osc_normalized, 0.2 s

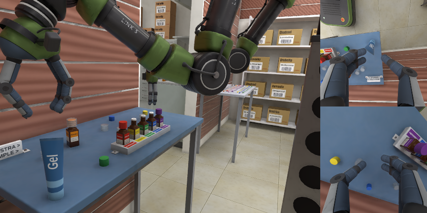R 552 48 895, -5 3 -100, -77 63 6, 34, tips 0 -26 146, 12 25 147, -12 25 147. L 266 628 998, 0 -7 -100, 1 100 -7, 34, tips 0 26 146, 12 -25 147, -12 -25 147. Base. Camera -155 765 1091, 66 -72 -22, -73 -68 4

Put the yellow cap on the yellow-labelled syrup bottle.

[0.241, -0.149, -0.084, -0.005, -0.001, 0.198, 0.46, 0.000, 0.000, 0.000, 0.000, 0.000, 0.000, 0.000, 0.000, 0.000, 0.000, 0.000, 0.000, 0.000, 0.000, 0.000, 0.46, 0.000, 0.000, 0.000, 0.000, 0.000, 0.000, 0.000, 0.000, 0.000, 0.000, 0.000, 0.000]
